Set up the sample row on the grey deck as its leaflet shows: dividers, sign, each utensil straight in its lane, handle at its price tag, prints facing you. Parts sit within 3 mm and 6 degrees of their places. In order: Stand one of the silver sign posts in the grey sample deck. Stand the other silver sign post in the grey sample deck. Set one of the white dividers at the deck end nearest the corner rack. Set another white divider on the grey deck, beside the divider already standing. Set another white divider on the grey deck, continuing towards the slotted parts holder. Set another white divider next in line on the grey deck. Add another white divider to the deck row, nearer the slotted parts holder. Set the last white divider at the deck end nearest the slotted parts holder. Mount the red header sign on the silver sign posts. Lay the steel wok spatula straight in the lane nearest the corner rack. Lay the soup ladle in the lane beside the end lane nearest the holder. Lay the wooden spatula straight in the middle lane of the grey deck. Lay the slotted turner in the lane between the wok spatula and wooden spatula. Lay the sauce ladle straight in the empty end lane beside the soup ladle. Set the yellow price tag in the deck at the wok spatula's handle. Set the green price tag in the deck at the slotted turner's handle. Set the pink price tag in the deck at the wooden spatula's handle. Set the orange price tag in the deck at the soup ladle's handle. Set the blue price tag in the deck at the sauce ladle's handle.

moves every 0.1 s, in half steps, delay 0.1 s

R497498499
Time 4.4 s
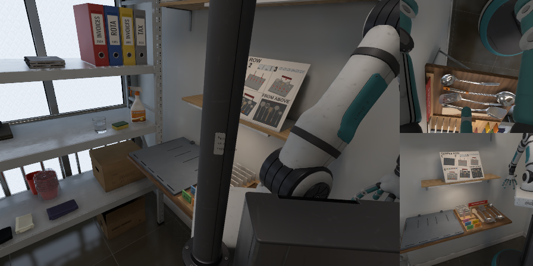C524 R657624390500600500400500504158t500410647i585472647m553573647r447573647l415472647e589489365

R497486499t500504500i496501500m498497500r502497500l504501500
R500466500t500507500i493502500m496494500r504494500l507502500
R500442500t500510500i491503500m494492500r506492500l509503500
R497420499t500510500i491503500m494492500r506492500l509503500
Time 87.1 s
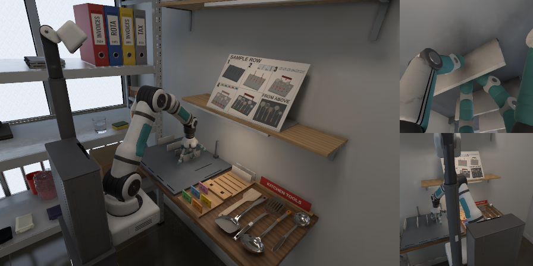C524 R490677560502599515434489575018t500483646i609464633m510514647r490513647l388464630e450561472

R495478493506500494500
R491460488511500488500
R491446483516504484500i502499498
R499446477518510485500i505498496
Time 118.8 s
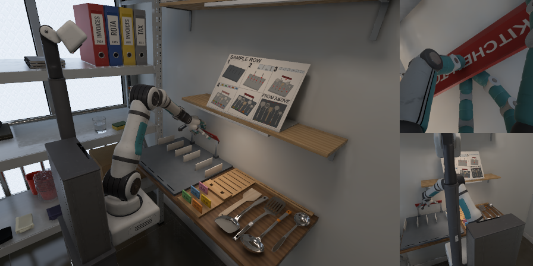C524 R509643593560560553545420539018t500483646i601467638m510514646r490513646l399468639e443560473

R509492505502500497500t500497500i508497493m502503501r498504501l491497493
R507494504502500497500l494498495
R505494503t500498500i503499497
R504494500m501501500l498499498
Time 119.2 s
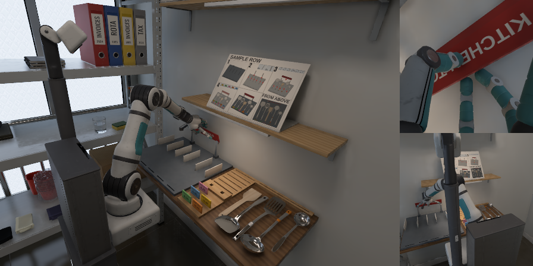C524 R510642595562558553543418538025t500480646i611464631m512516647r488517647l389464631e443561474

R504496500i501500499
R506498501i501500499
hold
hold
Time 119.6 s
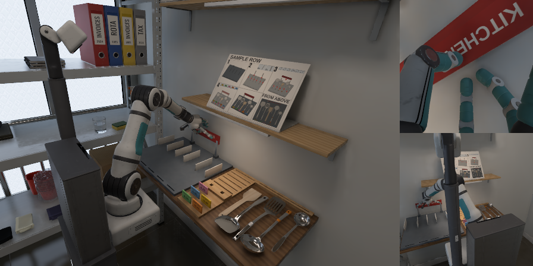C524 R512642596562558554543418538027t500479647i612464629m513517647r488517647l388463630e444562475

hold
R499496497
hold
hold
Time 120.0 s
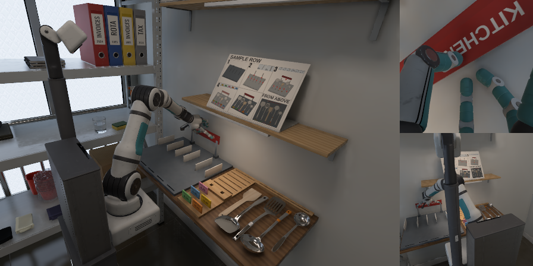C524 R512642596562558554543418538027t500479647i613463629m513517647r488517647l388463630e444562475

R499498497
R497498496
R485494482
R466490463t500499500m500501500r499501500
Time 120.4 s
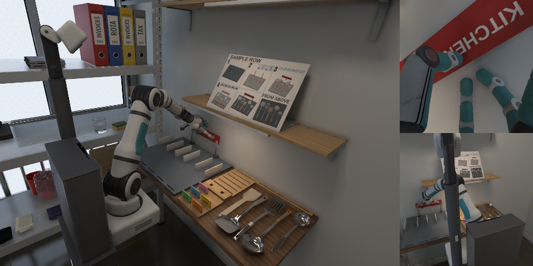C524 R511642596562558554543418538027t500479647i613463629m513517647r488517647l388463630e443561474

R457494442498504508500t500497500m501502500r498502500
R460504423493510517500
R473520405486516524500
R482534392482520533500m501501500
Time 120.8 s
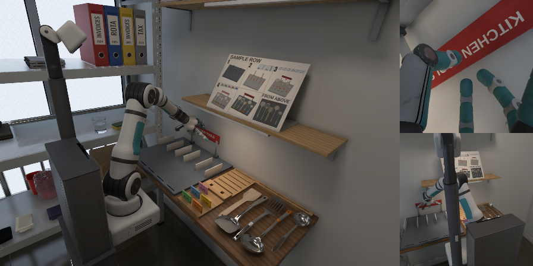C524 R503642582559564549551423538031t500476647i613463629m513519647r486519647l388463630e439555463

R488540386479524538500
R489540384478524540500
R489540384478524540500
R491540385479524541500
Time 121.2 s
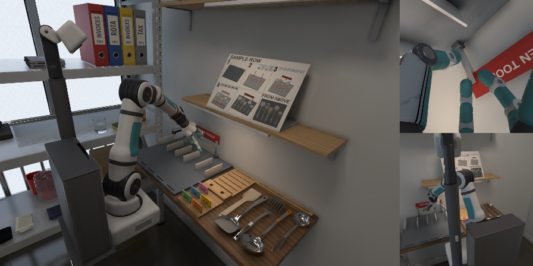C524 R499652557546584529575446537033t500476647i613463629m514520647r486519647l388463630e438551454

R498538384478526543500
R509536381477526542500
R522530382481528538500
R536526382488534530500
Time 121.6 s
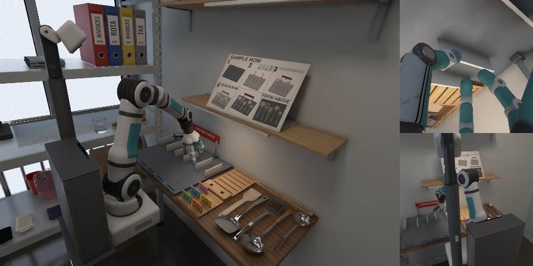C524 R499660532522597509593476527033t500476647i613463629m514520647r486519647l388463630e441550449

R549516388493538521500
R562510393497540514500
R573504398500542509500
R579500400501540507500
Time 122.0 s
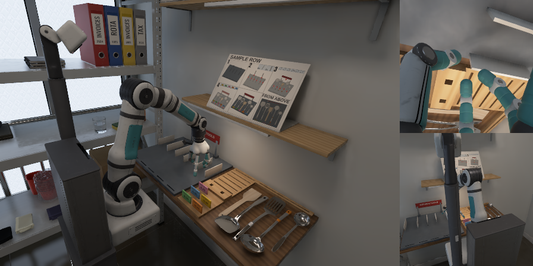C524 R508664511509600502599491504033t500476647i613463629m514520647r486519647l388463630e443550445

R580500402501540507500
R581500403499540506500
R578502401499538506500
R573506401501538507500
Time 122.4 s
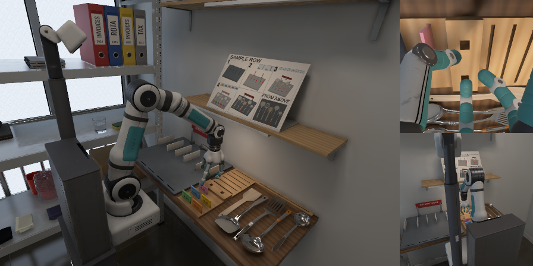C524 R528664488503600500595497470033t500476647i613463629m514520647r486519647l388463630e451551441

R564508405498536508500
R557510410495532509500
R551512412495530509500
R550514411495530509500
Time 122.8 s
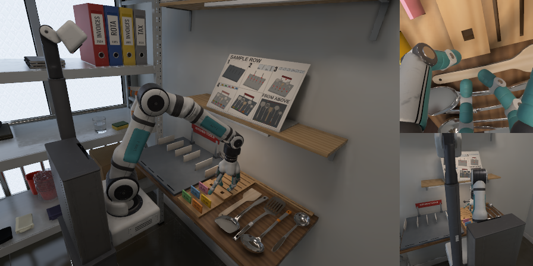C524 R541666467496600499584503447033t500476647i613463629m514520647r486519647l388463630e461554439

R545516411493530508500
R541516413493530508500
R534514427496524507500
R526510446497518505500
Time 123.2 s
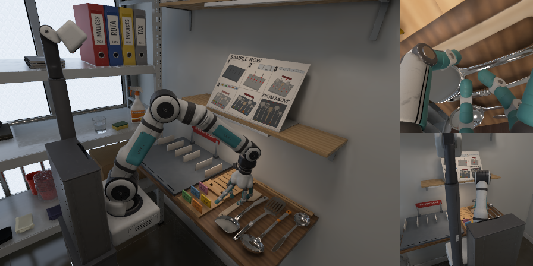C524 R550670451489599498572506431033t500476647i613463629m514520647r486519647l388463630e469557436

R513504468498510503500
hold
R498498499498500499500
hold
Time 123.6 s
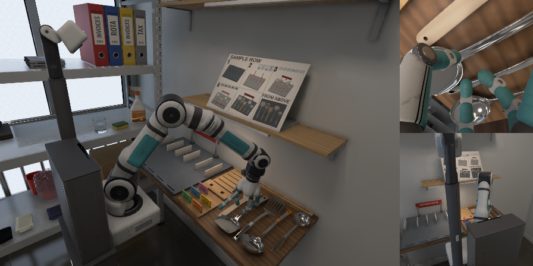C524 R554671443486599498565508425033t500476647i613463629m514520647r486519647l388463630e474560434

R498500499
R498512499
R500528500
R499538502
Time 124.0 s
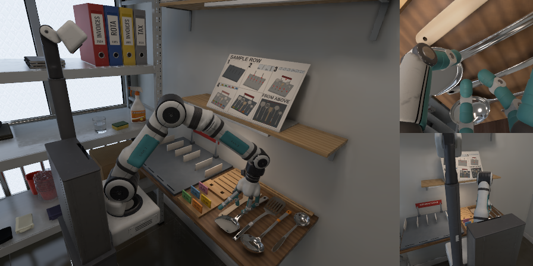C524 R554673443486599497565507425033t500476647i613463629m514520647r486519647l388463630e475561434

R497542501
R497538501
R499534502
R500522500
